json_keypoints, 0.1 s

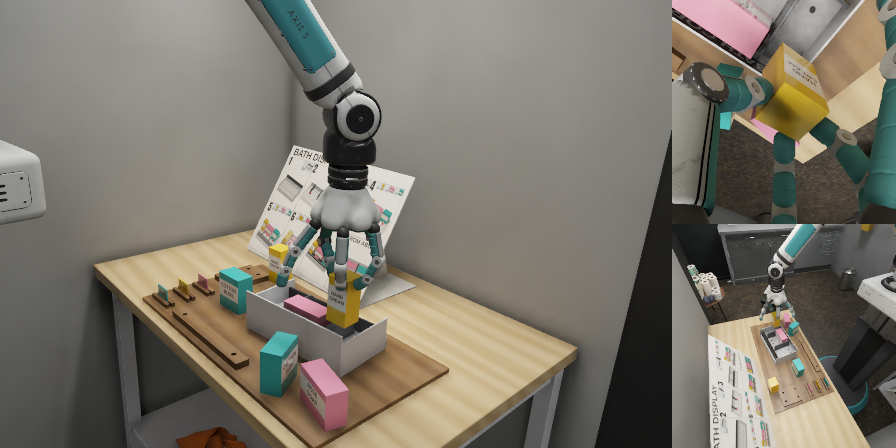R 522 -276 175, -1 0 -100, -29 -96 0, 35, tips 0 -26 146, 90 -29 145, 16 23 146, -13 18 144, -89 -29 145. Base. Camera -63 -767 518, 72 62 -32, 67 -74 4
{"arm": {"points": [522.5, -276.1, 295.4, 530.0, -249.2, 175.5, 513.8, -302.0, 175.4], "thumb": [0.0, -26.4, 145.6], "index": [89.5, -28.7, 145.1], "middle": [15.8, 23.2, 146.5], "ring": [-12.9, 18.3, 144.1], "little": [-89.4, -29.2, 144.7]}, "base": [0.0, 0.0, 0.000]}

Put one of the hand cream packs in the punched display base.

{"arm": {"points": [522.3, -275.5, 295.8, 527.8, -255.7, 175.8, 515.9, -294.6, 175.7], "thumb": [0.0, -22.0, 143.8], "index": [89.4, -28.5, 145.2], "middle": [13.0, 17.2, 144.2], "ring": [-13.7, 18.7, 144.3], "little": [-89.2, -29.1, 144.8]}, "base": [-0.1, -0.2, 0.000]}
